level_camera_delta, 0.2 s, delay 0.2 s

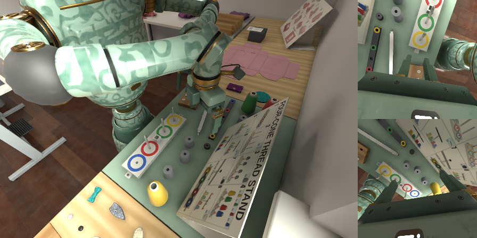R 51 361 326, 0 100 0, 43 0 -90, 110. L -8 444 574, -19 92 -33, -88 -1 48, 32. Base. Camera 604, -4 75 66, 100 6 0

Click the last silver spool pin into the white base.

R500500500 L557499579496507502500
